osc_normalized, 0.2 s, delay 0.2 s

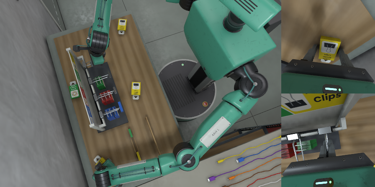R 635 -212 1068, 35 -4 -94, -10 -99 0, 3. L 816 278 903, 8 -19 -98, 93 38 0, 68. Base. Camera 596 251 2051, -11 -21 -97, -90 44 1

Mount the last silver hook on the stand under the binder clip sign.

[-0.002, 0.001, -0.024, 0.000, 0.000, 0.000, 1.00, 0.000, 0.000, 0.000, 0.000, 0.000, 0.000, -0.23, 0.000, 0.000, 0.000]
